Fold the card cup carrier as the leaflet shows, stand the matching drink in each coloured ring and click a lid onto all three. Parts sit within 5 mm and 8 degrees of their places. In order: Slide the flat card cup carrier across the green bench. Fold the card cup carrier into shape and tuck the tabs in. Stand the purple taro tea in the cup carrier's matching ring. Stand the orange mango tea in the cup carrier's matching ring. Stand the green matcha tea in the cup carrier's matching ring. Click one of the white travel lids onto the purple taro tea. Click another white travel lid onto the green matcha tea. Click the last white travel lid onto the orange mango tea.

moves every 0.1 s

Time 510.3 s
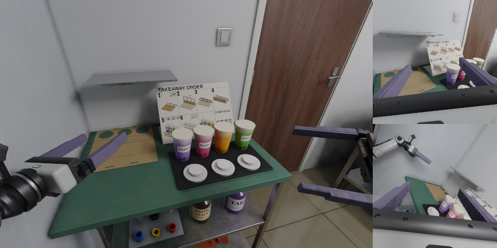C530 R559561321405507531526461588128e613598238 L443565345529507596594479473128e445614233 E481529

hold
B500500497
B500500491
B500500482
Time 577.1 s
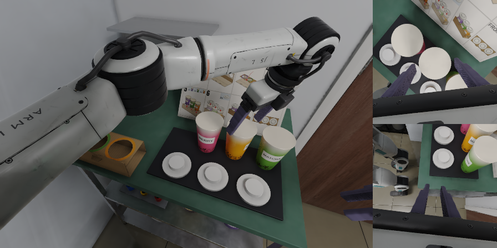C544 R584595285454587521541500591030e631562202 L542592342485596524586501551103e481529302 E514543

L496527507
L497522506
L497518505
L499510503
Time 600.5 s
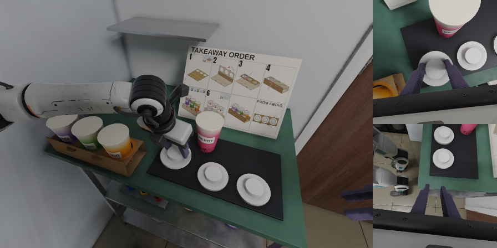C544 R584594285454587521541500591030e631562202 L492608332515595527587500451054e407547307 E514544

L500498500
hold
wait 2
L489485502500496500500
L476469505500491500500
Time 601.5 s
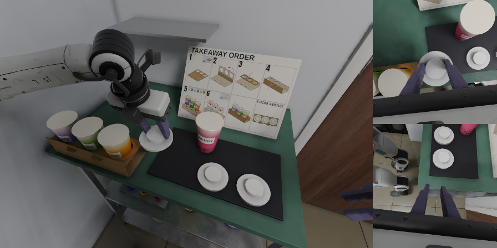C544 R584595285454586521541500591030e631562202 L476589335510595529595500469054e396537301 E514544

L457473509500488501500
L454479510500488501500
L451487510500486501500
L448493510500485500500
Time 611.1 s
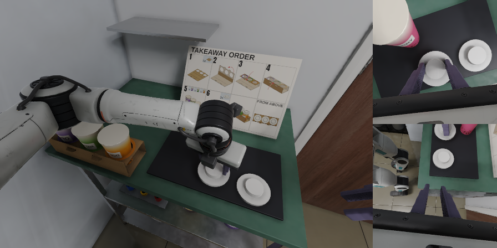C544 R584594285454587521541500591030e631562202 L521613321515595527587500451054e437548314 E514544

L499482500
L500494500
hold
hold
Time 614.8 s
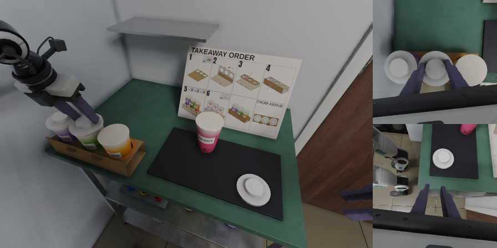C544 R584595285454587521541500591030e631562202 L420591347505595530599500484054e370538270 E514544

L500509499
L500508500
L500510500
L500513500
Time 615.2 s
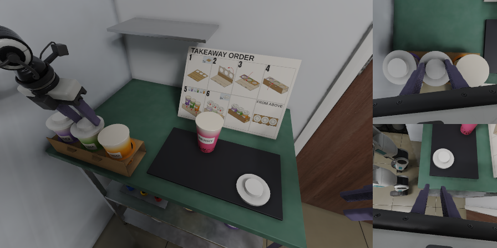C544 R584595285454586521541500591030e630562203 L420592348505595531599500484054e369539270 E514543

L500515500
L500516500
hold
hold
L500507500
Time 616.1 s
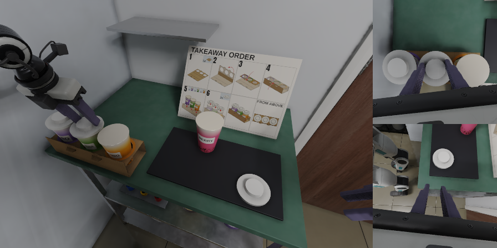C544 R584595285454587521541500591030e631562202 L420592347505595529599500484054e370539270 E514544

hold
hold
hold
L500500500500500500522
L500502500
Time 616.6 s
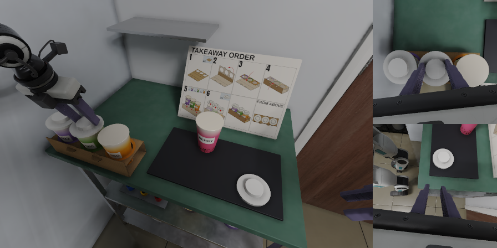C544 R584595285454587521541500591030e631562202 L420592347505595530599500484054e370539270 E514544

hold
L501496499
L506483497
Re500501500 L515471495e505493510
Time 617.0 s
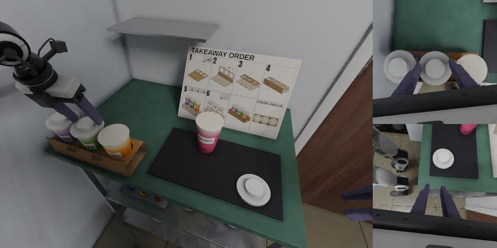C544 R584595285454587521541500591030e631562202 L421589347505595530599500484076e370538271 E514543

L531477491500504500500
L544490487500507500500
L550499485500507500500
L551501485500506500500
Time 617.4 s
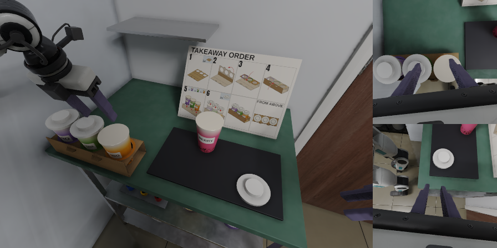C544 R584595285454587521541500591030e631562202 L439582342507595530597500476076e375536279 E514544

L552502485500506500500
L551504485500505500500e525496529
L551506485500505500500
L551507485500506499500
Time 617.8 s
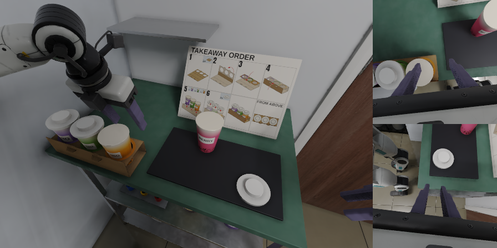C544 R584595285454587521541500591030e631562202 L462584336509595530595501469076e386536293 E514544

L551509485499508499500
L551511485500510499500
L550512485500509499500
L550512485500508500500
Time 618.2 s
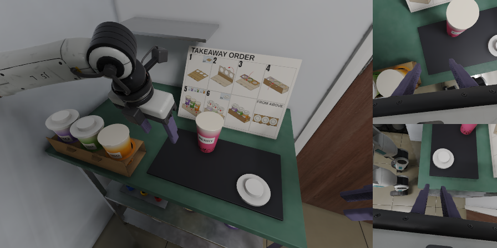C544 R584595285454587521541500591030e631562202 L484589329513595528590500457076e402537304 E514544

L550512486500507500500
L550513486500507499500e543501517
L549513485500507499500e543501513
L550511485500507499500
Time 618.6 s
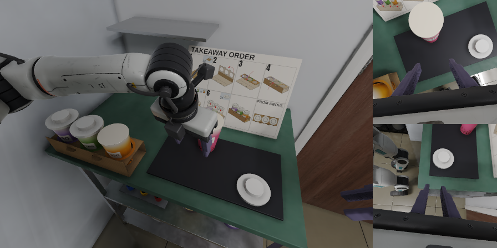C544 R584594285454587521541500591030e631562202 L506594323516595526585501447076e421538312 E514543

L550511486500507499500
L550512485500507499500
L550513485501507499500
L549513485501507499500
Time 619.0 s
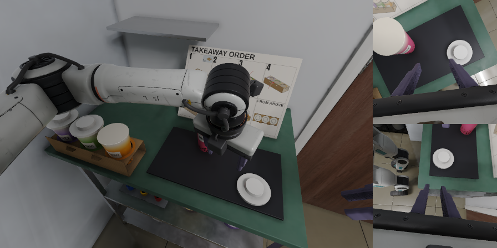C544 R584594285455587521541500591030e631562202 L529599316518595524579500439076e443540314 E514544

L545511487500507499500
L541509488500506499500
L535508490500505500500
L528507492500504499500
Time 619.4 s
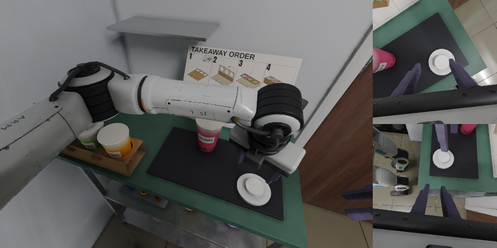C544 R584594285454587521541500591030e631562202 L547603311520595522573501432076e460543312 E514544

L515504496
L504501499
hold
hold
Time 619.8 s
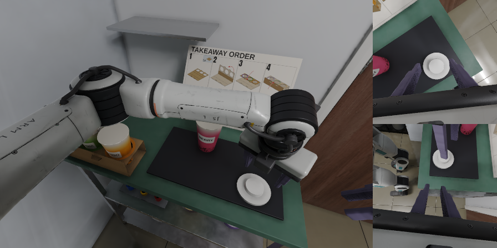C544 R584594285454587521541500591030e631562202 L551604310522595522572500430076e463543311 E514544

L501515500500500500491
L501529501
L500532501
L500528501
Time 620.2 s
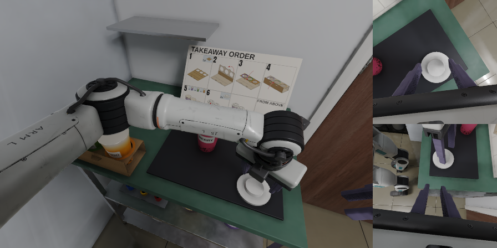C544 R584594285454587521541500591030e631562202 L551616310522595522572500430067e463548310 E514544

L500523500
L500517500
L500508500
L500502500
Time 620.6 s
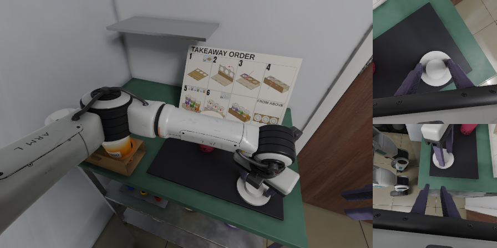C544 R584594285454587521541500591030e631562202 L551622310522595522572500430067e463552310 E514544

hold
hold
L500500500500500500483
hold
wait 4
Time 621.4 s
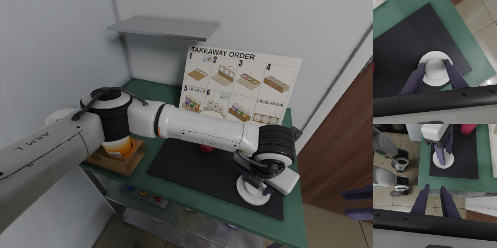C544 R584594285454587521541500591030e631562202 L551622310522595522572500430054e463552310 E514544

L500493500
L500481500500500500495
L500472500
L500468500
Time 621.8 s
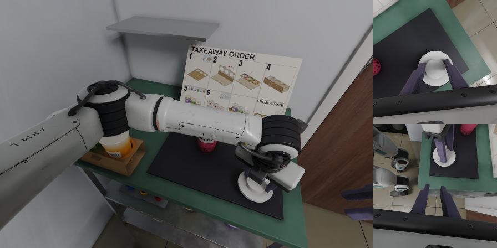C544 R584594285454587521541500591030e631562202 L551614310522595522572500430054e463549310 E514544

L500475500
L500489499
hold
L500500500
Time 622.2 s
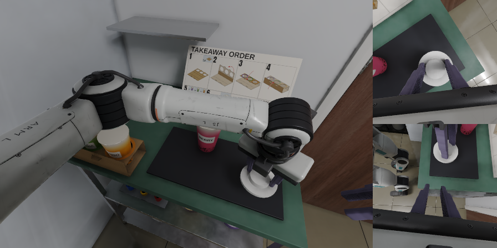C544 R584594285454587521541500591030e631562202 L551608310522595522572500430054e463545311 E514544

hold
L490497502
L472493504500499500500
L458489505
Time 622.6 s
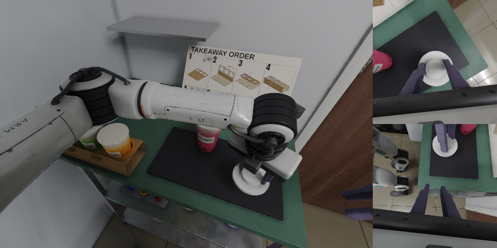C544 R584594285454586521541500591030e631562202 L543606311522595523572500431054e457544312 E514544

L451487506500499501500
L450486506500499501500
L449485506500499501500
L449486506499498501500
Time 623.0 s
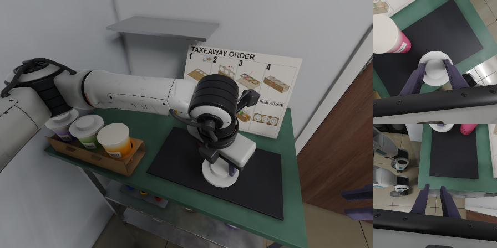C544 R584594285454586521541500591030e631562202 L521599314522595524573500432054e436542314 E514544

L449486506
L449486506500499501500e449490490
L449486506500499501500e448489486
L449486507
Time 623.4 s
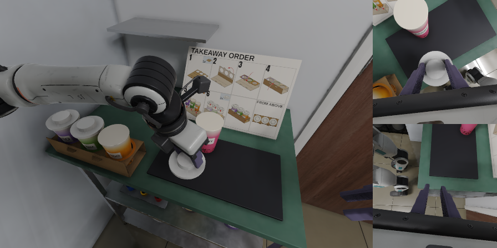C544 R584595285454586521541500591030e631562202 L498594316521595524575500433054e413539310 E514543

L449486507499499501500
L449486506500498500500
L449486506500497500500
L449487506
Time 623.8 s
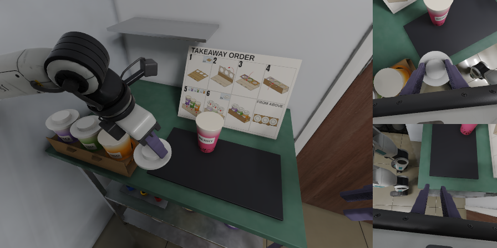C544 R584595285454586521541500591030e631562202 L476588319521595524577500436054e391537297 E514543

L450488507500499501500
L452490507500499501500
L454492506
L460495505
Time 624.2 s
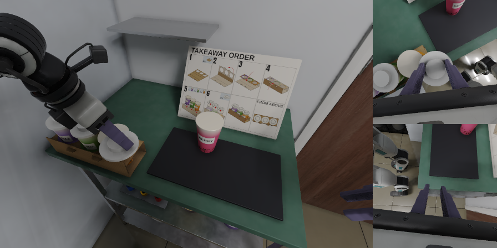C544 R584595285454586521541500591030e631562202 L455583321520595524577500436054e375537279 E514544

L467497504500499501500
L477499503
hold
L498500500
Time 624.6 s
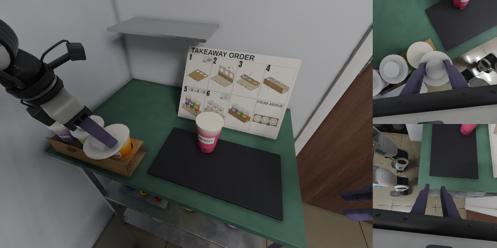C544 R584595285454587521541500591030e631562202 L447583322519595524578500437054e370537270 E514543

hold
hold
L499500515
L498500530
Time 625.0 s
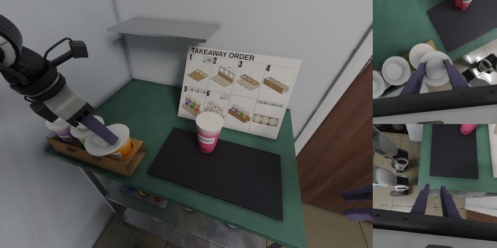C544 R584595285454587521541500591030e631562202 L447583326519595524578500437054e371537272 E514543

L497503535
L497505531
L498511520
L499517510
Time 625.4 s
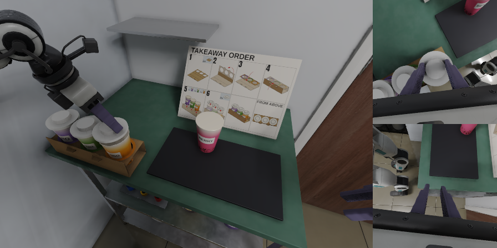C544 R584595285454587521541500591030e631562202 L445587337519595524577500437054e374538277 E514544

L500516504
L500513501
L500510500e498499498
L500508500e497499497
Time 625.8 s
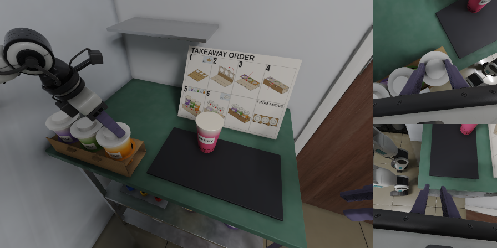C544 R584595285454587521541500591030e631562202 L445592338519595525578501437054e373539277 E514544

L500507500e498500498
L500510500
L500513500
L500516500
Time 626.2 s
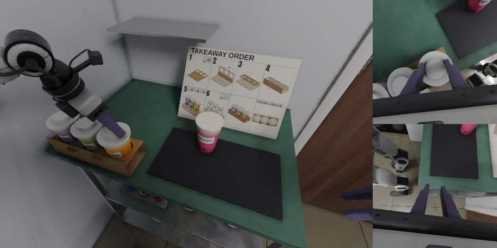C544 R584595285454586521541500591030e631562203 L445592339520595526578501437054e373539277 E514543

L500516500499500500500
hold
hold
L500507499
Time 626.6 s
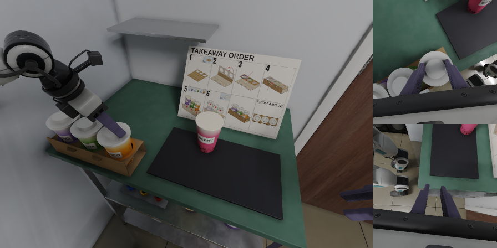C544 R584595285454586521541500591030e631562203 L445592339520595526578501437054e373539277 E514543

L500500499
L500497500
L501496501
L501495500
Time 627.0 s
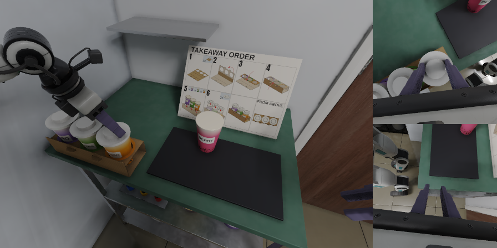C544 R584594285454587521541500591030e631562202 L446592338519595524578500437054e373539277 E514543

hold
L500497500
hold
L500499500500500500531
L500500500
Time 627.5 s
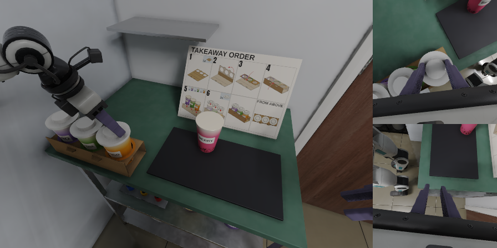C544 R584595285454587521541500591030e631562202 L446591338520595524578500437054e373538277 E514544

L500502500
hold
L501497499
L502484497
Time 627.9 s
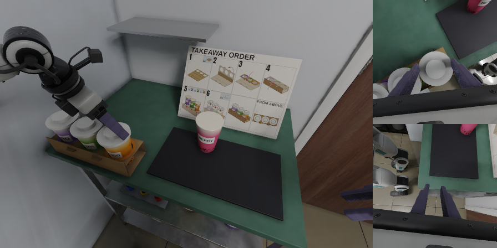C544 R584595285454587521541500591030e631562202 L446591338519595524578500437085e373539277 E514543

L506470494
L516466487
L525470480
L529475478
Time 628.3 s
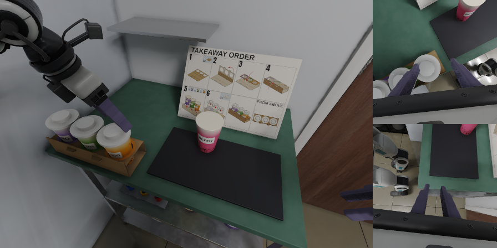C544 R584595285454587521541500591030e631562202 L454577332519595525578501437085e376536281 E514544

L529480478
L526484480e514488516
L521487484
L511492490
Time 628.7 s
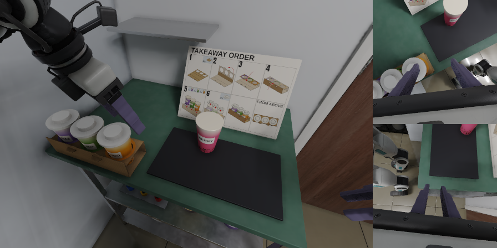C544 R584595285454587521541500591030e631562202 L464570324519595525578501437085e382531289 E514543

hold
L500500500
hold
hold
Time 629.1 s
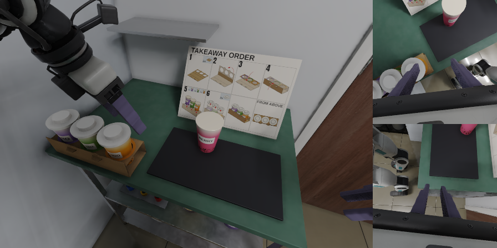C544 R584595285454587521541500591030e631562202 L464570324519595525578500437085e383531289 E514544

hold
hold
hold
hold
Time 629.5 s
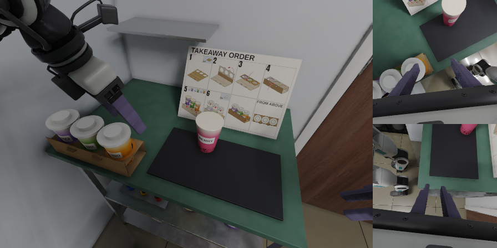C544 R584595285454587521541500591030e631562202 L464570324520595524578500437085e383531289 E514544

hold
hold
hold
hold
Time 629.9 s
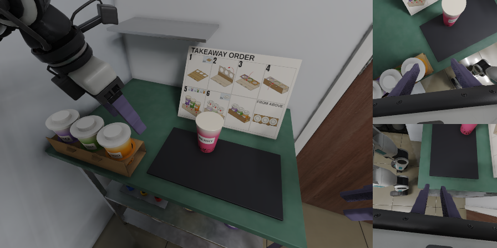C544 R584595285454587521541500591030e631562202 L464570324520595524578500437085e383531289 E514544

done
